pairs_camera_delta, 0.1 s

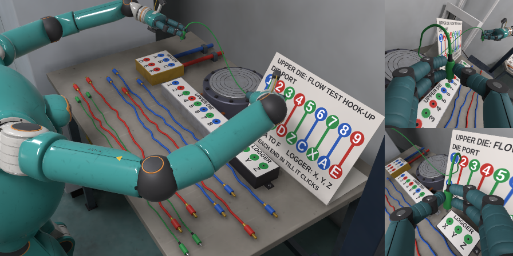R 201 -86 1173, 11 -19 97, 97 24 -7, 5, tips 0 -13 144, 12 9 145, -12 10 146. L -38 -330 1482, 82 48 -32, -46 20 -87, 7, tips 0 13 144, 12 -11 146, -12 -10 145. Base. Camera 1830, 0 -77 -64

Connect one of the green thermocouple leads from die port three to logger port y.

R: position x=+9 y=+11 z=+28 rotation rx=+6.0 ry=+7.1 rz=+0.1 grip=-5 thumb thumb_x=+0 thumb_y=+25 thumb_z=-15 index index_x=+0 index_y=-20 index_z=-10 middle middle_x=+0 middle_y=-20 middle_z=-10 | L: position x=+30 y=+31 z=+7 rotation rx=+2.0 ry=-5.0 rz=-12.0 grip=-7 thumb thumb_x=+0 thumb_y=-26 thumb_z=-15 index index_x=+0 index_y=+20 index_z=-10 middle middle_x=+0 middle_y=+20 middle_z=-10 | base forward=+0 left=+0 turn_left=+0.0
